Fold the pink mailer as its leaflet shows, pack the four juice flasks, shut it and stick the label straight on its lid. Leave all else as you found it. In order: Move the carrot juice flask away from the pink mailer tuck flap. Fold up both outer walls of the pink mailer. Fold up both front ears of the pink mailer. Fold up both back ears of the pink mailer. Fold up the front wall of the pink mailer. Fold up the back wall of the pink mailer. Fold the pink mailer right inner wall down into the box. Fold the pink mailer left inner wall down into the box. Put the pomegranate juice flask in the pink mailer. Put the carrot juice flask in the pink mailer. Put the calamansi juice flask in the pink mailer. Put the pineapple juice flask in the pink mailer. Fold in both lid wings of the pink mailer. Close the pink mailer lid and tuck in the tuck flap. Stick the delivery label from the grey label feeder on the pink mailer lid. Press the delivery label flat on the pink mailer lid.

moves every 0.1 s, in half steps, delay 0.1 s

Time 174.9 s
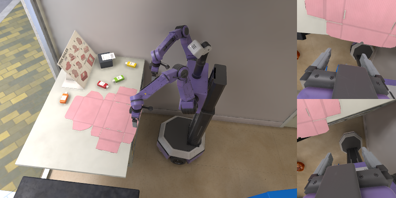C553 R528804533500600500520500598094e578748601 L497815443500600500520500598094e564746491

hold
R500496500 L500496500
R500490500e500490500 L500488500e500490500
R500478500e500476500 L500478500e500476500
R500464500e500462500 L500464500e500462500
R501454502e500454500 L501454502e500454500
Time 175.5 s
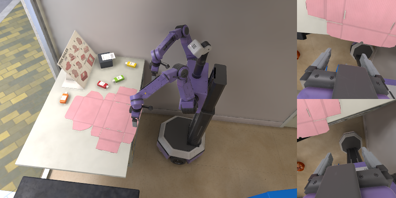C553 R528802533500600500520500598094e578745601 L497812443500600500520500598094e564742491

R500442500e502450499 L500442500e502450499
R500438500e503448497 L500438500e503448497
R500442500e502448499 L500442500e502450499
R500450500e500450500 L500450500e500450500
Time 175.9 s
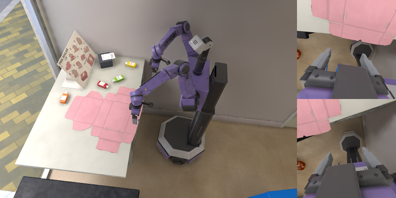C553 R528793534500600500520500598094e578738601 L497803443500600500520500598094e564735491

R500452500e500450500 L500452500e500450500
R500450500e500450500 L500450500e500450500
R500450500e500450500 L500452500e500450500
R503450500e500450500 L500450500e500450500
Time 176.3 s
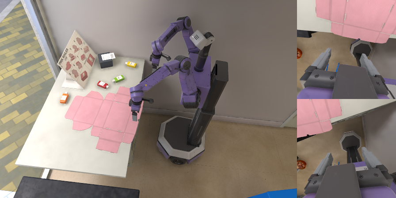C553 R528784534500600500520500598094e578729601 L497794443500600500520500598094e564726491

R501450502e500450500 L501450502e500450500
R500452500e500450500 L501450502e500450500
R500450500e500450500 L500450500e500450500
R500450500e500450500 L500450500e500450500
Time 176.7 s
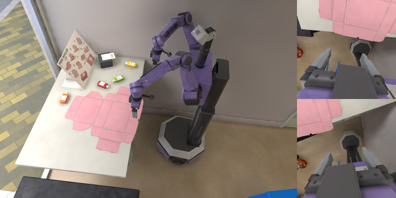C553 R528775534500600500520500598094e578720601 L497785443500600500520500598094e565717491

R500450500e500450500 L500450500e500450500
R500450500e500450500 L502450499e500450500
R500450500e500450500 L500450500e500450500
R500452500e500450500 L500452500e500450500
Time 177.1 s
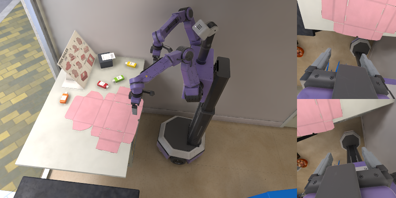C553 R528766533500600500520500598094e578711601 L497776443500600500520500598094e565708491

R500452500e500450500 L500452500e500450500
R500452500e498450501 L500452500e498450501
R500458500e497450503 L500458500e497450503
R500468500e497458503 L500468500e497458503
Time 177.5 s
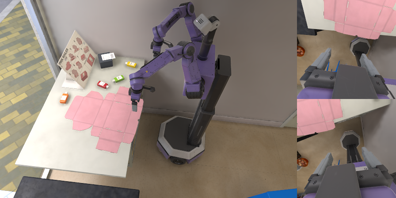C553 R528757533500600500520500598094e578702601 L497767443500600500520500598094e564699491

R501482502e497474503 L501480502e498474501
hold
R500496500
hold
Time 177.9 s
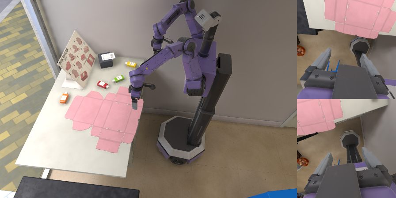C553 R528753534500600500520500598094e578696602 L497763443500600500520500598094e564694491

hold
hold
hold
L500500500e509492485
Le517484470
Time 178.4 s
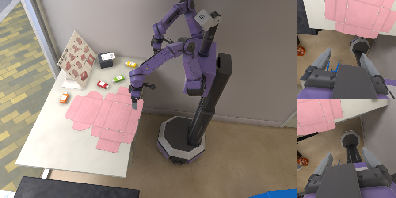C553 R528752533500600500520500598094e578696601 L497763443500600500520500598094e564694491

Le519484466
hold
hold
hold
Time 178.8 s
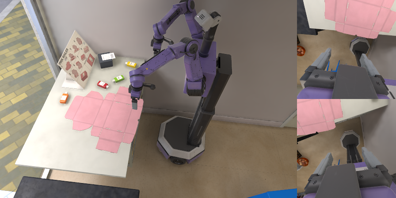C553 R528752533500600500520500598094e578696601 L497763443500600500520500598094e567691486

hold
B500500501
B500500507
B500500518
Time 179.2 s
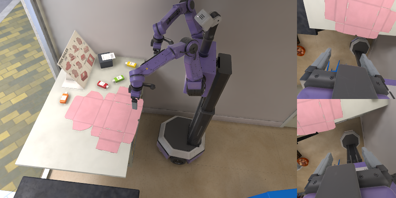C553 R528752533500600500520500598094e577696601 L497763442500600500519500598094e567691486

B500500530
L502500496 B500500540
R502500496 B500500550
L502500496 B500500558
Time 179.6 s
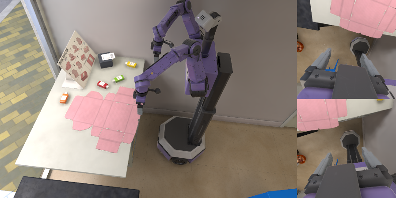C553 R528752525500600500511500599094e572696598 L505763431500600500510500599094e570691483

B500500566
L503498497 B500500571
B500500576
R500500497 B500500579
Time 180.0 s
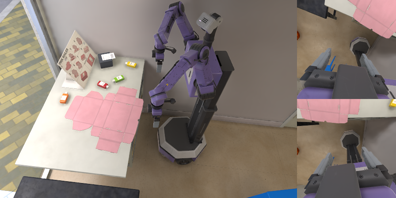C553 R530753507500600500491500600094e559696588 L527763411500600500490500600094e579691474

B500500580
B500500580
B500500578
L501500502 B500500575
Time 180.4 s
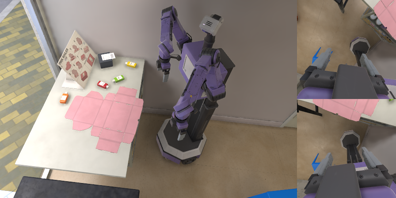C553 R538753484500600500465500594094e544696568 L561763390500600500464500593094e596691465

B500500569
R500498503 B500500563
B500500555
B500500546
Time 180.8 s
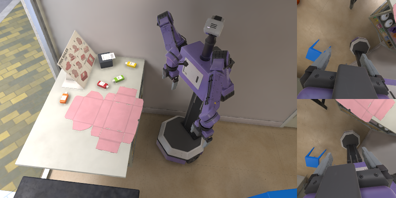C553 R547752471500600500449500586094e538696556 L585763383499600500449500586094e606691463

L497498503 B500500535
R497500503 B500500525
L496498501 B500500514
L496500501 B502500506
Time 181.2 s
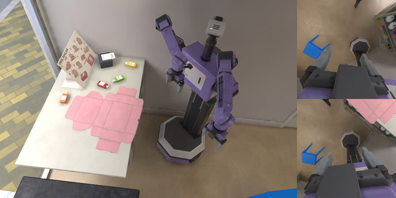C553 R552752464500600500441500581094e535696547 L599763380499600500441500581094e613691462

B510500505
B522500512
R495502497 B534501521
B545501528
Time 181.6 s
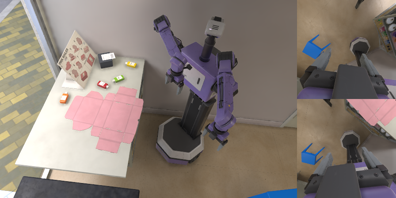C553 R550752461499600499439500579094e531696543 L598762377499600499439500579094e611691459

B554501531
R496502493 B560502535
L499500498 B564502539
B566502539
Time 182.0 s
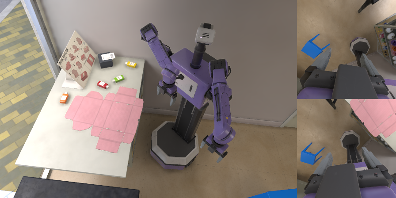C553 R538752438500600500431500573094e513696521 L594763360500600500431500572094e600691445

B565502538
B561502538
B556502534
B548502528
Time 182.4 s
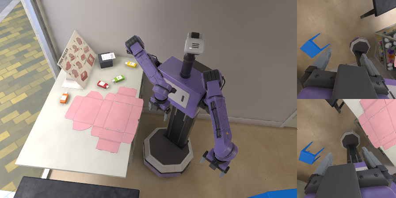C553 R527753412500600500423500564094e493696491 L592763341500600500423500564094e588691426

B538501522
B526501514
L502496509 B514501508
hold
